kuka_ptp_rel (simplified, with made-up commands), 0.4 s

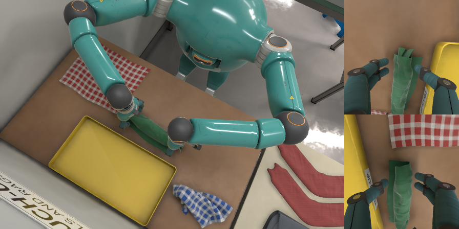R joints 132 59 -87 94 110 -89 -117, 523 -113 860, -9 0 -100, -100 0 9, 55, tips 0 -37 146, 12 36 147, -12 35 147. L joints 135 55 -91 92 -68 86 64, 524 82 859, -8 0 -100, 100 -1 -8, 55, tips 0 37 145, 12 -35 146, -12 -35 147. Torso joints 311. Base. Camera 702 103 1669, -31 -10 -95, -49 87 7

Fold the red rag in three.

R: PTP_REL {A1 2.71, A2 2.56, A3 1.89, A4 4.51, A5 -1.62, A6 -0.18, A7 3.14}
R: GRIP(56.2)
L: PTP_REL {A1 3.17, A2 2.36, A3 1.32, A4 4.36, A5 -1.54, A6 0.05, A7 3.32}
L: GRIP(55.9)
